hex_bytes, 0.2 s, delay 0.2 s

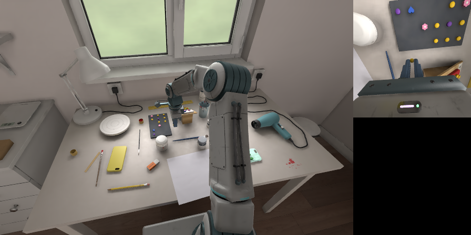R -9 619 626, 0 100 0, -19 0 98, 10. Base. Head -11 42. Camera 1421, 0 67 74, 100 0 0

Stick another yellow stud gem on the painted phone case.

65A66477F800800800F47800800800800800
